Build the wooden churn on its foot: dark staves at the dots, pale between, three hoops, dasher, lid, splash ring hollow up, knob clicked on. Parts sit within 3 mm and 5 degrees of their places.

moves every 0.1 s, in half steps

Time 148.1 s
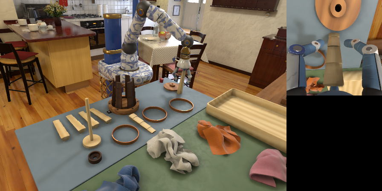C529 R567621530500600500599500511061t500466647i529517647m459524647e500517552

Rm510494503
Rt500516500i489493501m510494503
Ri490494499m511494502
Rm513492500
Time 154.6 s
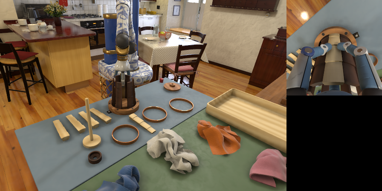C529 R472617498499600499593501462016t500485647i515508647m487509648e468507565

R503508493506500500500
R501506496504500501500
R501502498
R500500500500500500500
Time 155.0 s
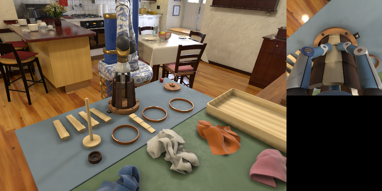C529 R472618497498600502593503462016t500485647i515508647m487509648e468508562

R500500500
hold
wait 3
Rt500493500i506504500m494503500
Rt500486498i509505498m488507500
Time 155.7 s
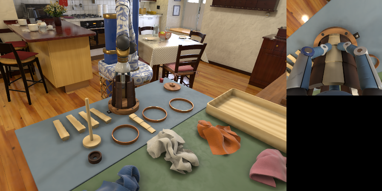C529 R472618497498600502593502462016t500485647i515508647m487509648e468508562

Rt500489496m485509502
Rt500485498i510506499m483510503
Rt500492501i508505501m483509501
Rt500496503i505503502m485508500
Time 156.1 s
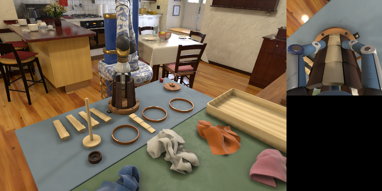C529 R472618497498600502593503462050t500467645i526515645m468519650e468508562

Rm486507498
Rm486508497
Rt500501500
hold
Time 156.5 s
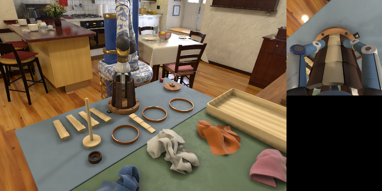C529 R472618497498600502593502462064t500468647i528516647m452528647e468508562

hold
Rm499500500
hold
R500490500
R500468500
